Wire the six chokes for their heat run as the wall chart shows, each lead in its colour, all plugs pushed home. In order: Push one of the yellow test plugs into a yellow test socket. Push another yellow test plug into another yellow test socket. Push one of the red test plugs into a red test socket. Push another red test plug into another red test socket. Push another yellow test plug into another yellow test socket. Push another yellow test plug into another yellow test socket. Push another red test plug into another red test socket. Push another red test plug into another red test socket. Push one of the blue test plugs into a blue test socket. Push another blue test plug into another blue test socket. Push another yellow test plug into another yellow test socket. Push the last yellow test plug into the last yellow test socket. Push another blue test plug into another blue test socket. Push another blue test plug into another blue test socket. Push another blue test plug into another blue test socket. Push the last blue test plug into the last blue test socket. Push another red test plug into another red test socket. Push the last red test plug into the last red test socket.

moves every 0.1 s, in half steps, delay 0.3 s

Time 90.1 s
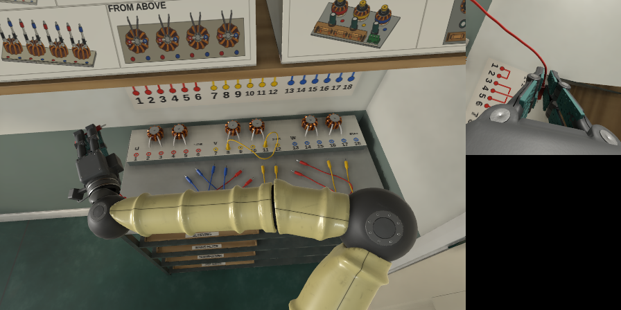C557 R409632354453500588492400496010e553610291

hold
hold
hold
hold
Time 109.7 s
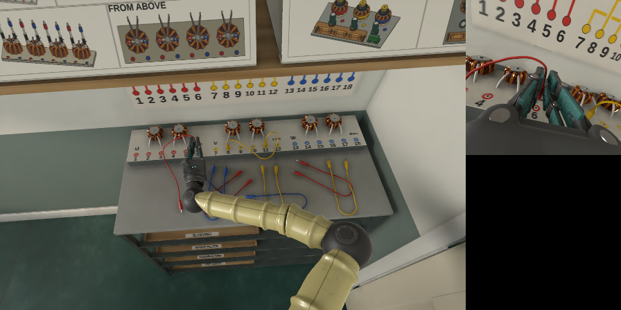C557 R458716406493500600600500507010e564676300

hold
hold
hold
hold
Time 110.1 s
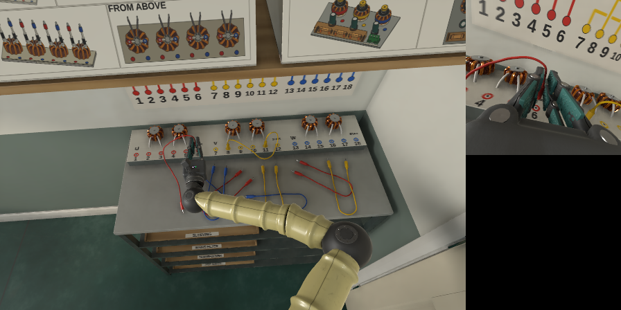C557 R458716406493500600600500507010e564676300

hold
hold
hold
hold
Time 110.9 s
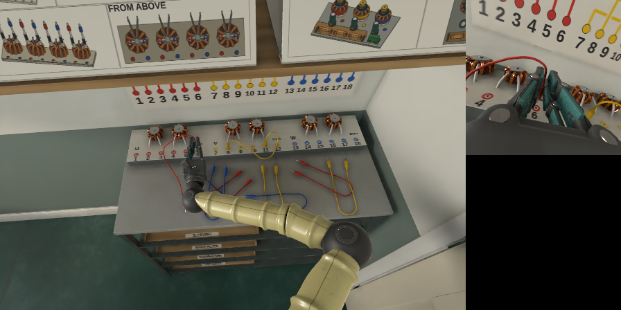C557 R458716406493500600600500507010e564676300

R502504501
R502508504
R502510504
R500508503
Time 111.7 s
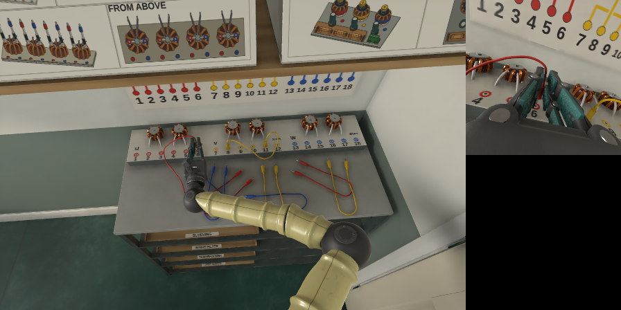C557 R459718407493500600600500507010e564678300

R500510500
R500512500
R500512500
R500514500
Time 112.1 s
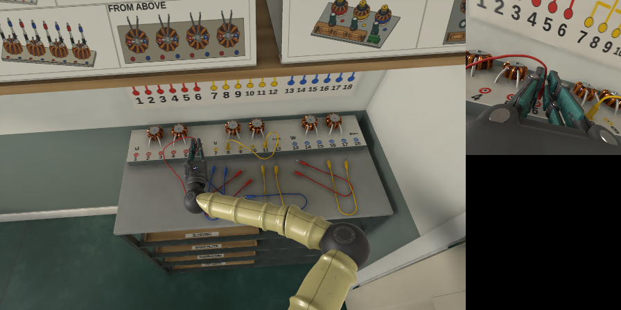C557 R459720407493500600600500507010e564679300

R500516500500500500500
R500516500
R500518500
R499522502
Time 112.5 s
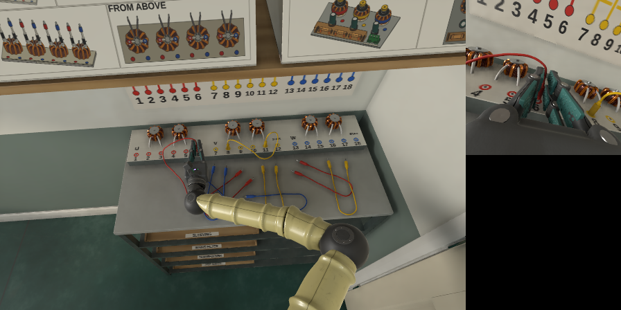C557 R459722407493500600600500507010e563680300

hold
hold
R500510500
R500508500
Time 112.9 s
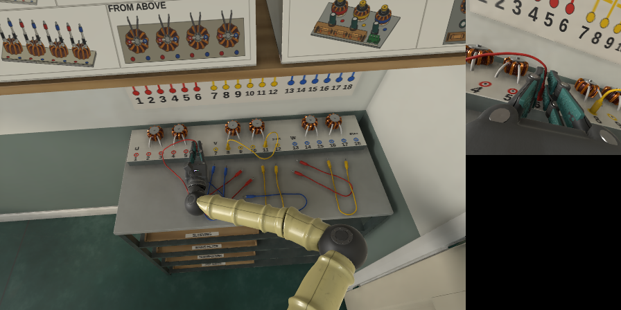C557 R459723406493499600600499507011e563682300

R500506500
hold
hold
hold
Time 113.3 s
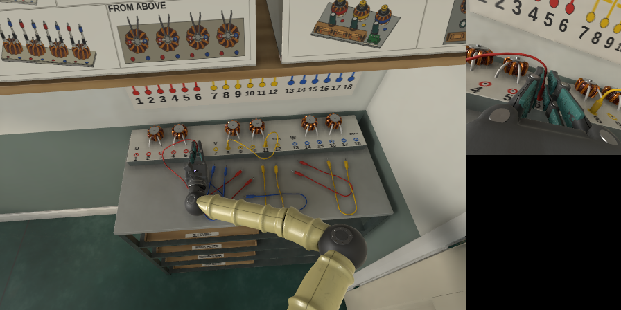C557 R459724406493499600600500507010e563682300

hold
hold
hold
hold
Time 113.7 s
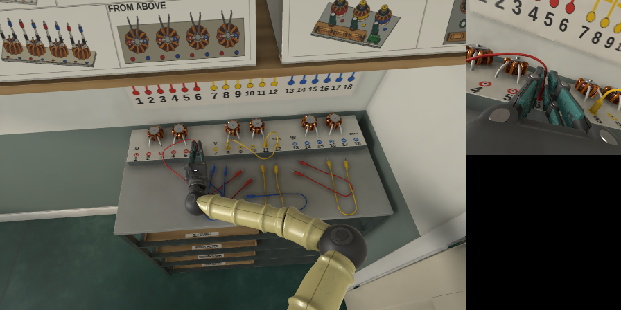C557 R459724406493499600600500507010e563682300

hold
hold
hold
hold
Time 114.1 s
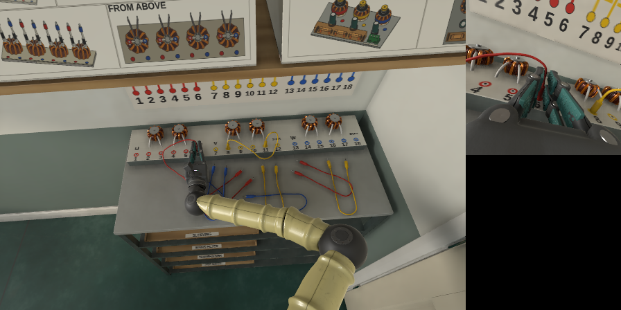C557 R459724406493499600600500507010e563682300

hold
hold
hold
hold
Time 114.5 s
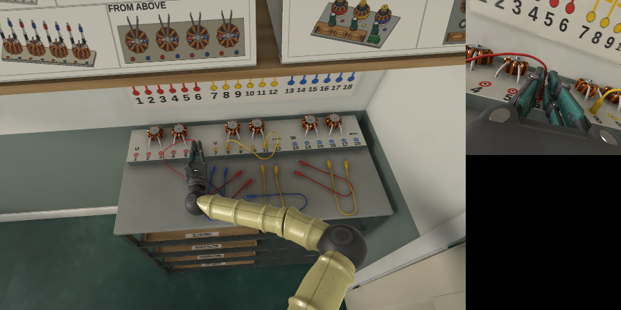C557 R459724406493499600600500507010e563682300

hold
hold
R500500500500500500500
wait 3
R500500500500500500539
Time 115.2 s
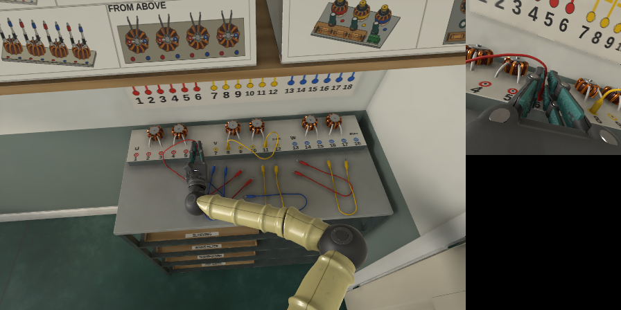C557 R459724406493499600600500507010e563682300

hold
hold
hold
R498500496
R499498482
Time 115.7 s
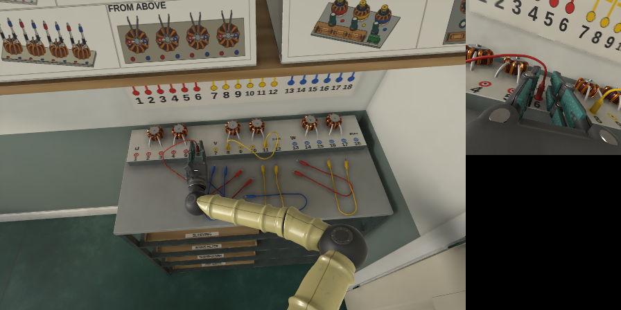C557 R459724406493499600600500507034e563682300

R501494463498500499500
R505482433496500499500
R504474414491500498500
R502480430476500491500
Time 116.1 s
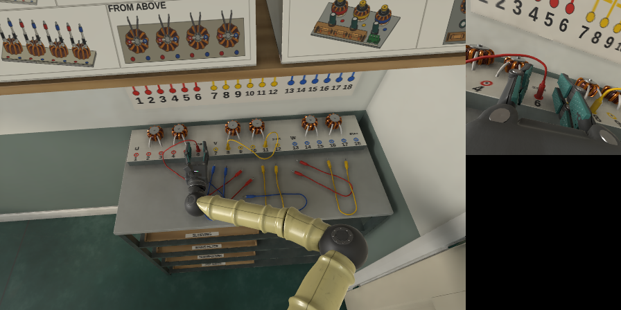C557 R459724405493499600600500507050e564682299

R501492457460498483500
R498498473452498480500
R499498476451496482500
R499498476450494483500
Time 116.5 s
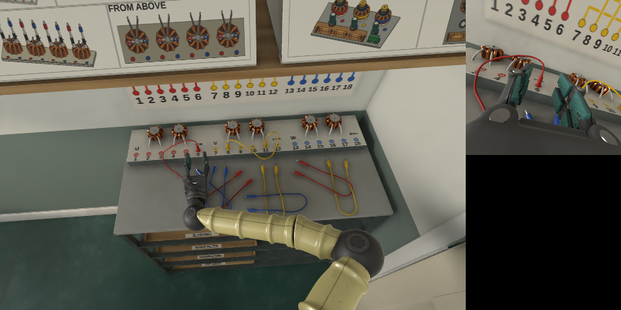C557 R460720391493505600600499507050e570675295

R500500474448494482500
R498502473448492482500
R497500475448492485500
R497500475447490486500
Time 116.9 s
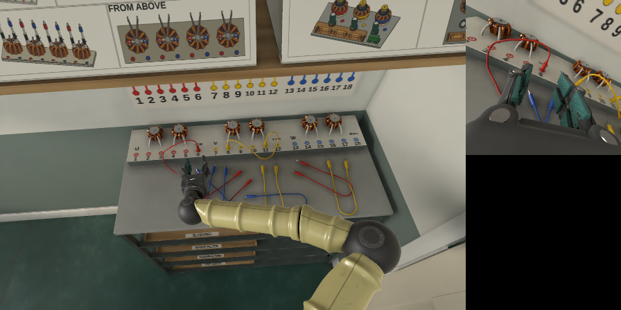C557 R460719384494542590598487513050e570656294

R496502476447490486500e471436505
R496502476449488488500e471454508
R494504475447486489500e471466510
R494504475449486490500e469480516
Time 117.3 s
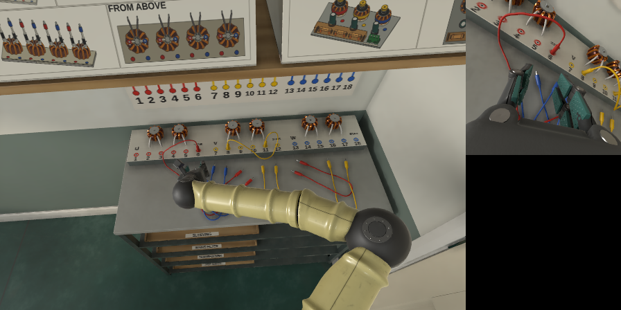C557 R460720379495573569595482525050e566638294

R493504477449486490500e470496522
R493506477449486493500
R491512475451486494500
R493522474463488499500
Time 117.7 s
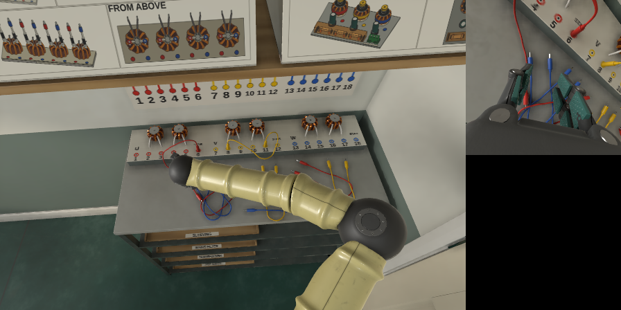C557 R459721373498593538590486541050e560631296

R493532477476494499500
R497528485488498499500
R497520495
hold
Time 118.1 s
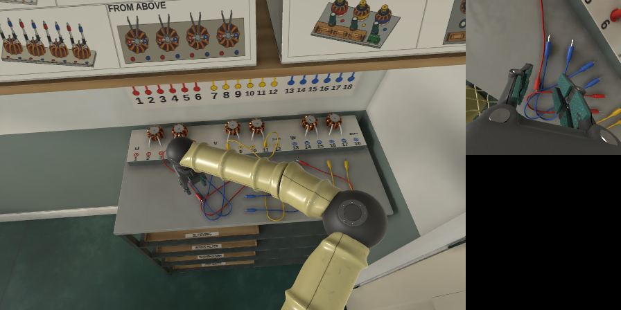C557 R458724368500600505585498552050e554634301

hold
R500500500
hold
R500502500500498500472
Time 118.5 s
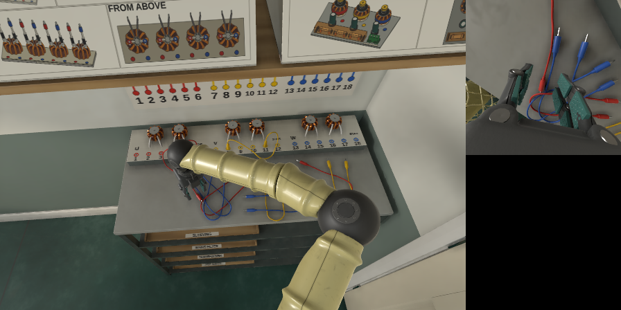C557 R458729366500600500585500553050e553636302

R500506500500496500500
R500514500500492500500
R500522497500490500500
R500526497499492502500
R501522498
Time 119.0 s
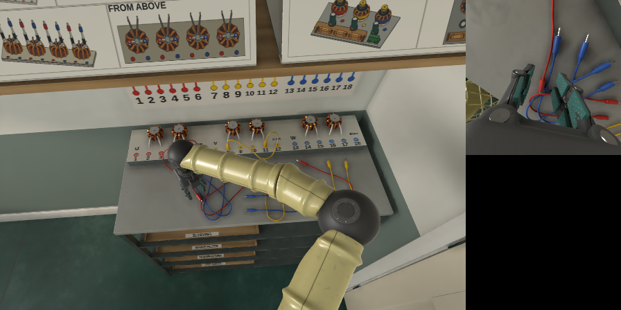C557 R458730366500600500584500555033e553637303

R500514500500498500500
R500506500
R498502499
R494500495
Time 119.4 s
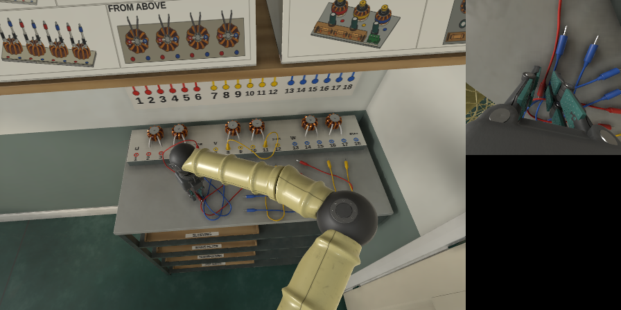C557 R458734365500600500581501559022e553639303

R489500491
R485500490
R483500489
R484500488
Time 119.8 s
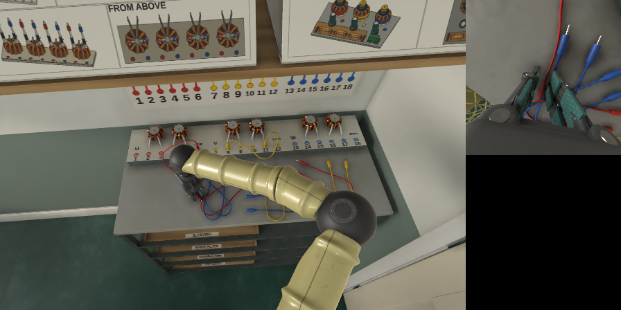C557 R458735365500600500580500559022e553640304

R486500489
R492502494
R496506499
R500510500
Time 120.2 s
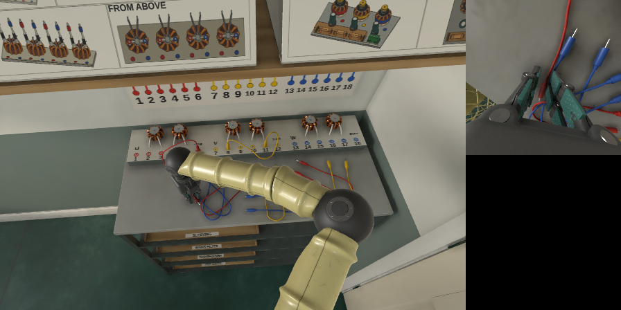C557 R454735363500600500580500559022e551639304

R500510500
hold
hold
hold
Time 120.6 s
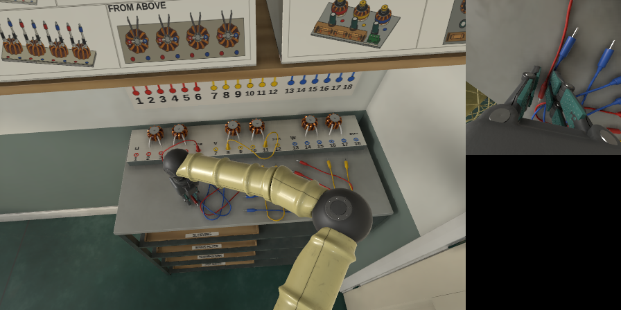C557 R453736362500600500580500559022e551639305

R498500499
R498492499
R500492500
R498494499
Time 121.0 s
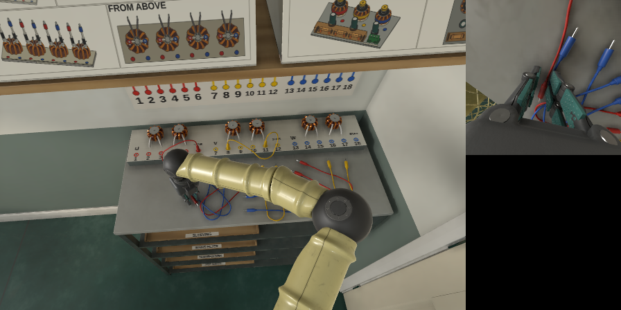C557 R453736362500600501581500559022e551639305

R492498497
R488500493
R484500488
R484502488
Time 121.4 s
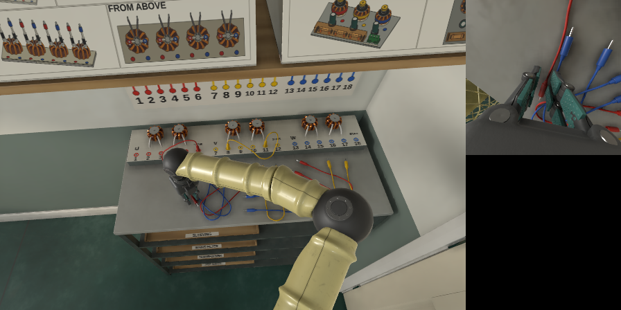C557 R453735362500600500580500559022e551638304

R491508493
R497512498
R498516499
R497518498
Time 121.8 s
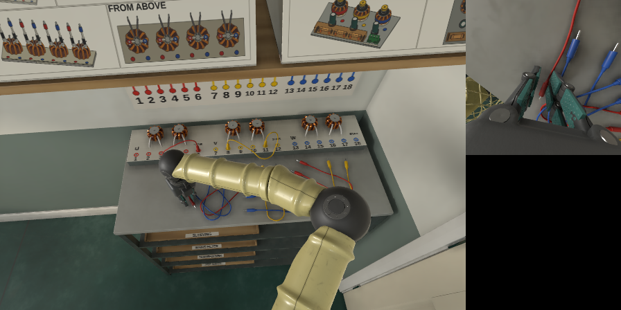C557 R450734360500600500580500559022e549638305

hold
hold
hold
R497514498
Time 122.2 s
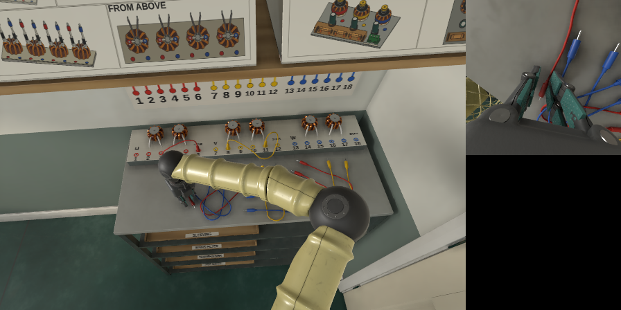C557 R450735360501600501580499559023e549638305

hold
hold
hold
R500502500498500499490
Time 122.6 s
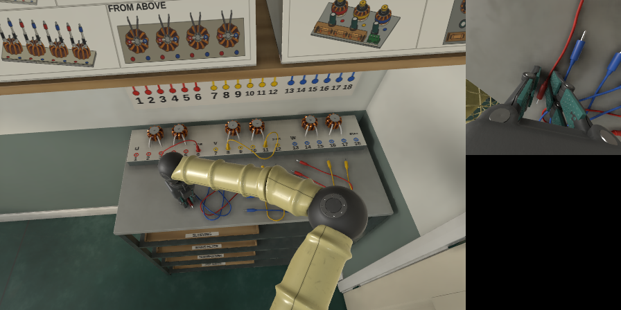C557 R450737360500600500580500560022e549639306

R500502500498500499490
R500502500500500500490
R500502500500500500496
hold
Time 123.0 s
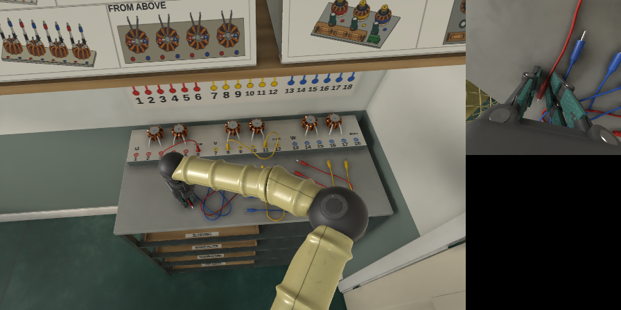C557 R450737360500600500580500560022e549639306

R500500500500500500495
R501490498
R501470498
R500440503506502499500
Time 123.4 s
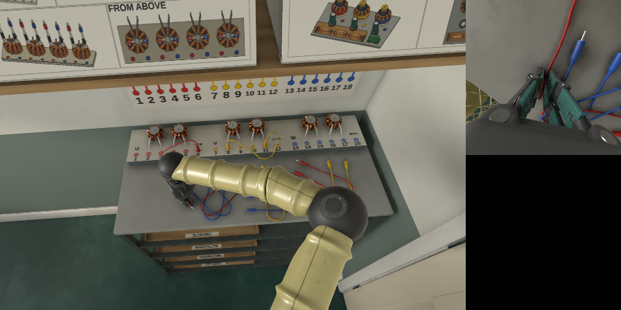C557 R450737360500600500580500559011e549639306

R498410509516504500500e510452477
R498398516527508501500
R497408523540510504500
R496420530549512506500
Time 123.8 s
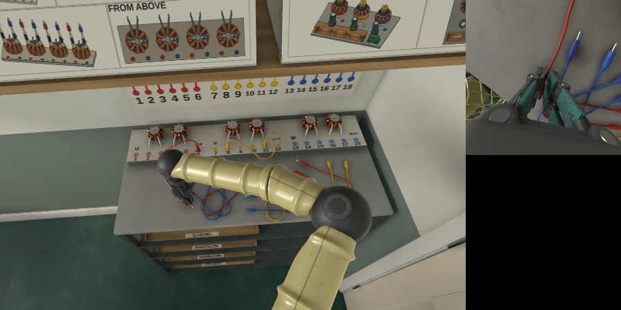C557 R450730360500600501581499559011e550635304

R496426535553514507500e516454467
R494430536554514509500
R495430539553514511500
R497430543553512511500
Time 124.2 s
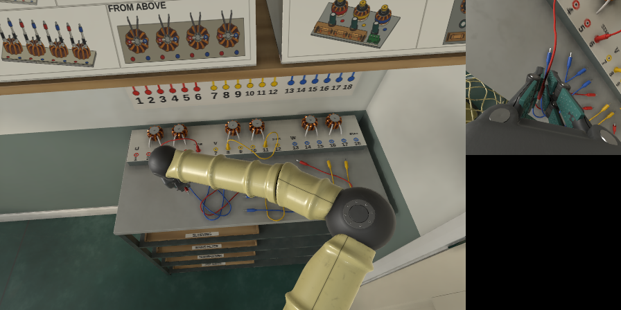C557 R449710365498596529585486551011e553622297

R494434546554510512500
R492438552554510515500e512518501
R493442558553510517500e509534512
R494448562553508517500
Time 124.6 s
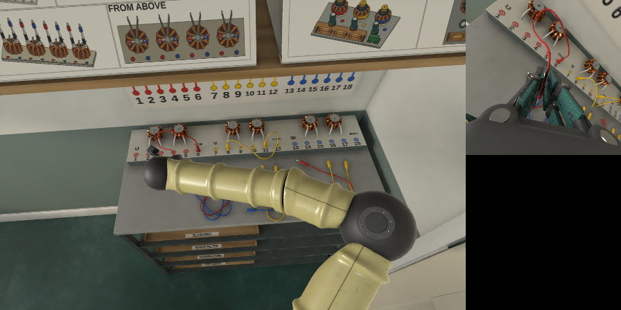C557 R448697372496581559590477536011e556616291

R494454566554506515500
R493462571555506518500
R492472578554504519500
R492484588549502521500
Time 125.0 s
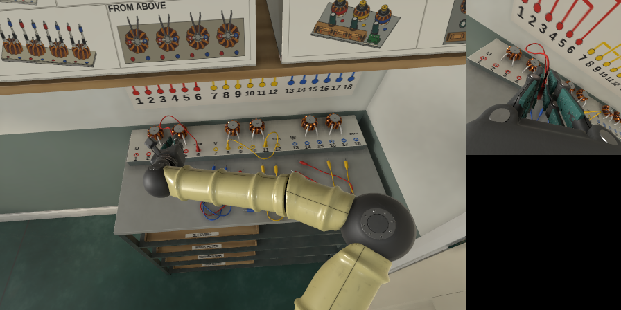C557 R447682385494548588596478519011e558621293

R491494602541502522500
R486514598527502521500
R478538577512500517500
R468560534504500511500
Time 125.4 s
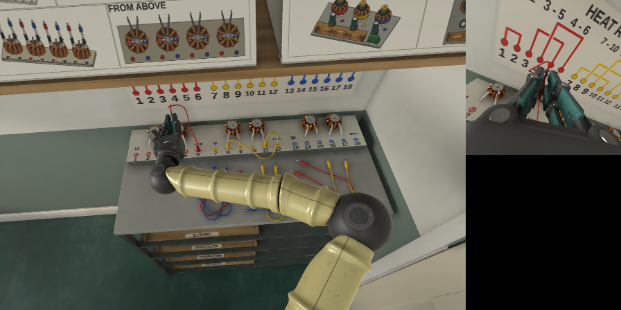C557 R445675402493512599599487508011e556635300

R459576488
R457592458500500503500
R461604446
R473608453
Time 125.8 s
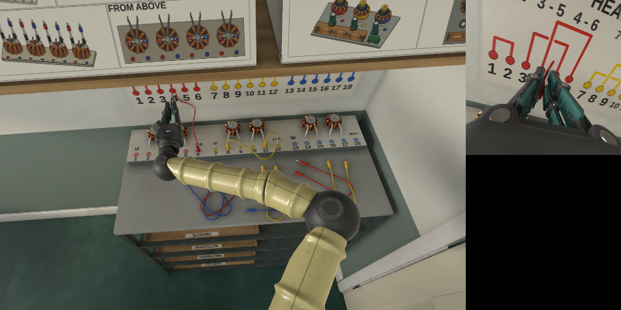C557 R442680417493500600600498507011e548650309

R486604469
R495584481
R499558489
R499530494
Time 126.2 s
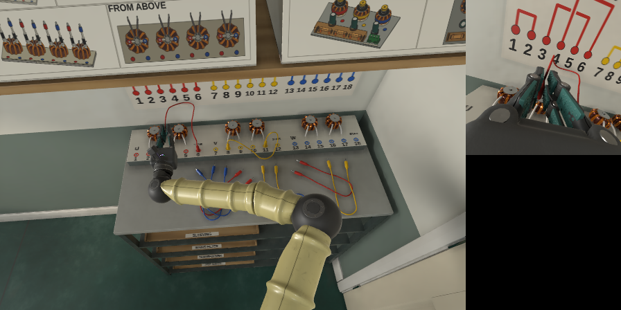C557 R433703407493500600600500507011e544664312

hold
R500502500
hold
hold
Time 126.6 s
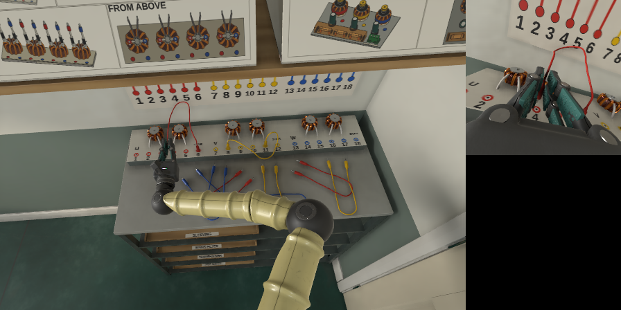C557 R433716404493499600600500507011e543672313

R500502500
R502504501
R503508502
R504508501
R504508501
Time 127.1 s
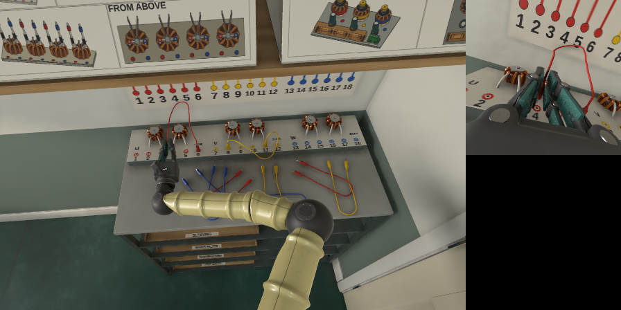C557 R433717404493500600600500507011e543673313

R503506502
R503508502
R502510501
R500510500
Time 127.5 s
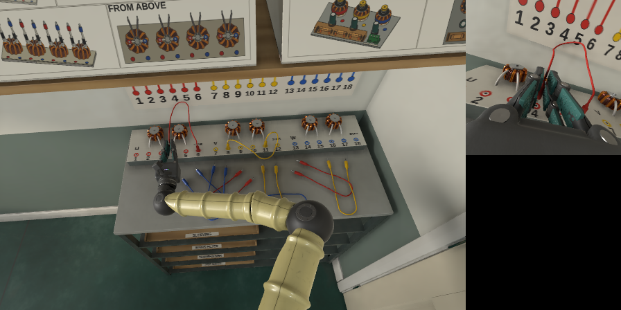C557 R433718405493500600600500507011e543674313

R498508499
R498510499
R500512500
R502514501
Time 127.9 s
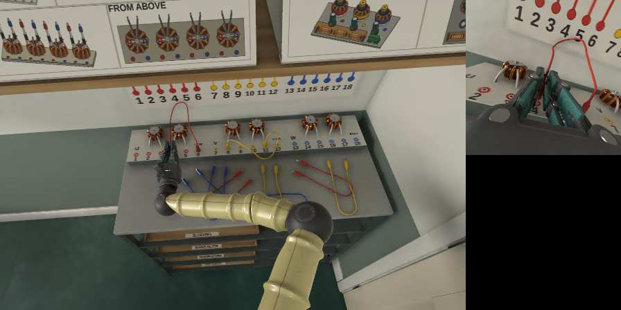C557 R434720405493500600600500507011e543675313

R500514503
R500514503
R500518503
R500522503
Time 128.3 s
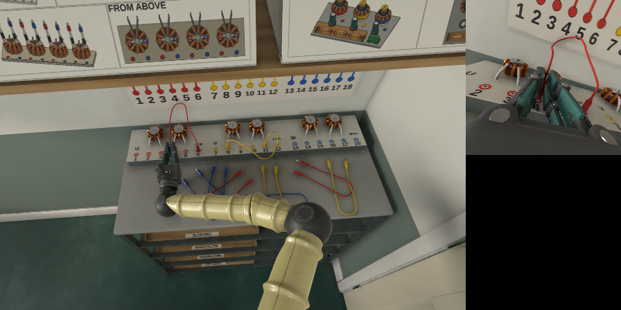C557 R434722405493499600600500507011e543676313

R500522503
R500520503
R499502502500500500500
hold
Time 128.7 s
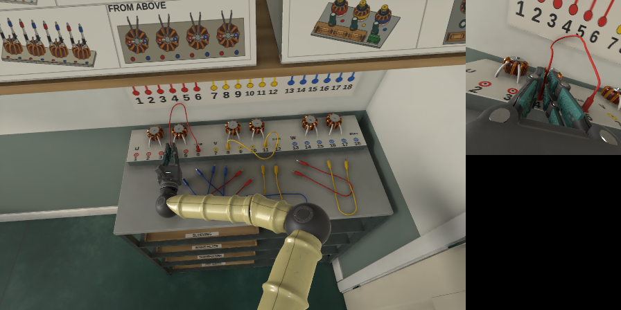C557 R434724405493499600600500507011e542677313

hold
hold
hold
hold
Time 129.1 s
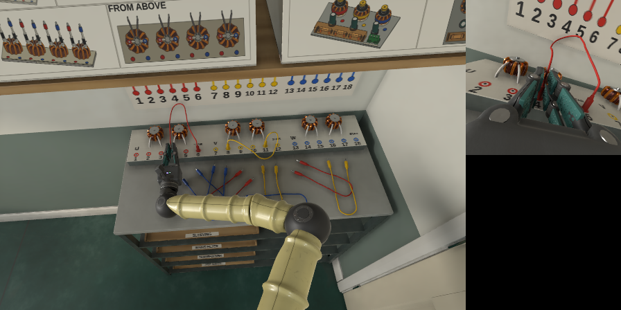C557 R434724405493498600600500507011e542678313

R500500500
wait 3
R500500500500500500539
hold
hold
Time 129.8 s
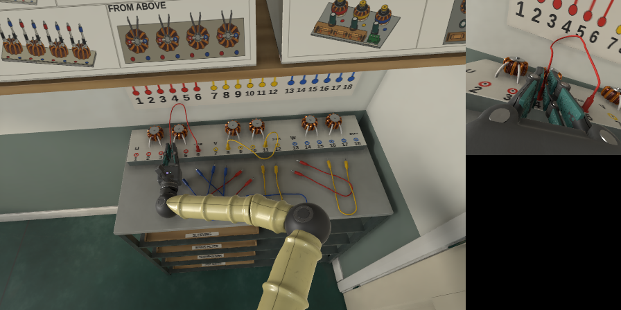C557 R434724405493498600600500507011e542678313

hold
R498500499
R500496484
R502490466
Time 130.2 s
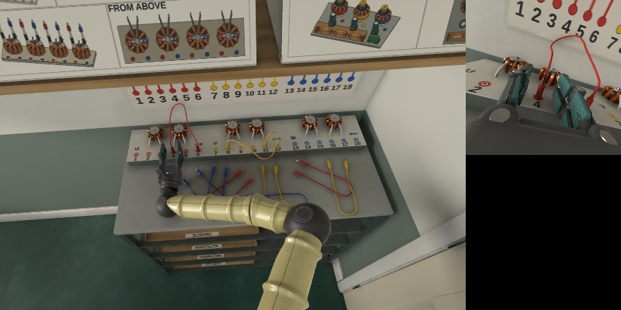C557 R434724405493498600600500507050e542678313

R505478433
R506470403
R508464387498500499500
R513462390500500497500
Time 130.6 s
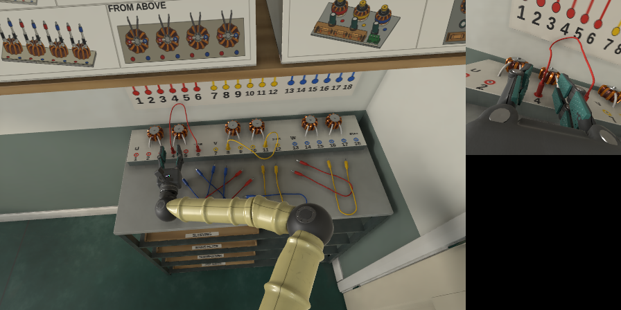C557 R434722400493498600600500507050e544677312

R533466419501500486500
R553472453504498472500
R562478480504494460500
R558482495504492450500
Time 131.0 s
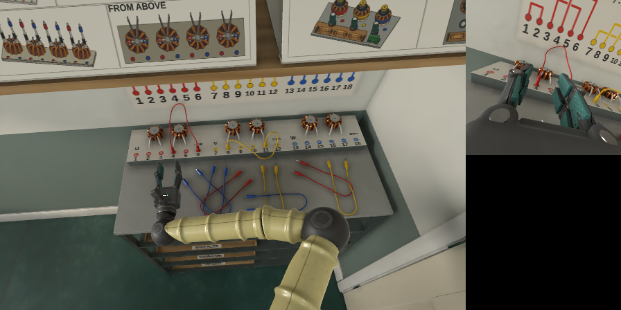C557 R437715376492499600600498508050e552673308

R550486501507490447500
R543488503508488445500
R543490506507486447500
R543490506505484448500
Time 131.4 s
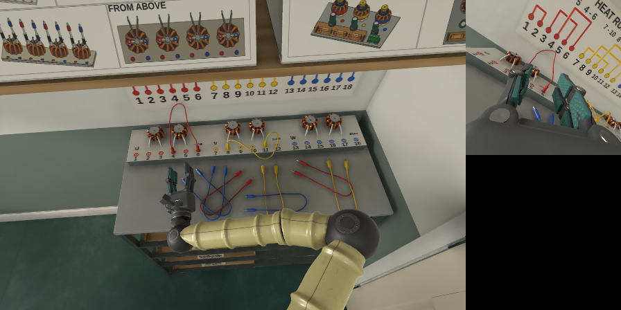C557 R448711372489499599595472511050e562660301

R543490503502482448500e520410455
R542490505501480447500
R542490505497480449500
R543492506494480449500
